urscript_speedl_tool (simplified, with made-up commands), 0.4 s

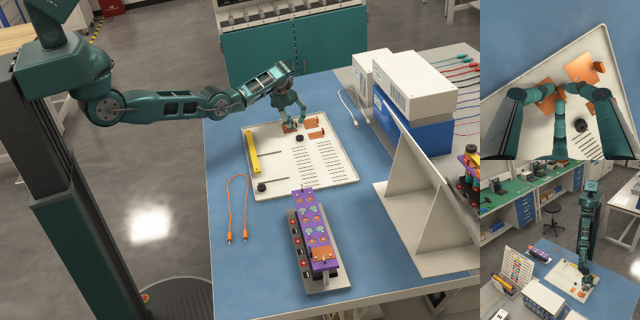R 52 856 1424, 26 97 3, 56 -13 -82, 24, tips 0 -20 152, 18 10 153, -18 10 152. Base. Camera 880, -10 57 82, 98 18 0

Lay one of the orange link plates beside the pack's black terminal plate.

speedl(in_tool([0.000, 0.000, 0.000, 0.00, 0.00, 0.00]), a=5)
rq_move(236)
set_thumb([0.000, 0.021, -0.001])
set_index([-0.017, -0.011, 0.000])
set_middle([0.012, -0.007, -0.001])
set_base([0.000, 0.000, 0.000])
